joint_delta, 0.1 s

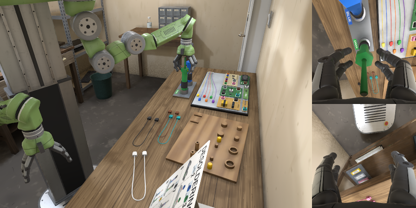R joints -15 -56 58 111 119 150 48, 272 -146 842, 0 0 -100, 9 100 0, 126, tips 18 -74 147, 18 74 147, -18 74 147, -18 -74 147. L joints 72 14 84 9 129 135 -110, 232 681 961, -1 0 -100, 97 23 0, 59, tips 19 38 146, 18 -37 146, -18 -37 146, -18 38 146. Torso joints 679. Base. Camera 959 -232 1427, -63 58 -51, 69 72 -3

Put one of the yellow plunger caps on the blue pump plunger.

R500500499500500500500500 L500508512488490514490494t500495500i500505500m500505500r500495500 B500500500
